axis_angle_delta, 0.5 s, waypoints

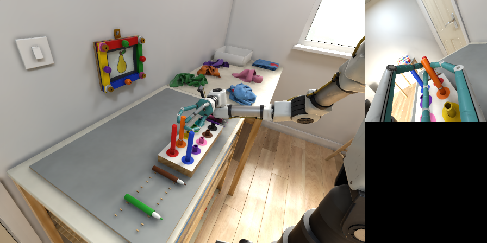R 479 -122 144, 7 100 1, 50 -3 -86, 20, tips 0 -16 199, 16 9 200, -13 7 199. Base. Camera 234 390 529, 37 -75 -56, -86 -50 9

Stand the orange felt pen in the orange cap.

position: 0.0 -0.2 -0.7; rotation: -1.00 0.02 -0.04 0.1; gripper: 0.5; thumb: 0.0 0.1 -0.1; index: -0.1 -0.1 0.0; middle: 0.2 -0.1 0.0
base: 0.0 0.0 0.0
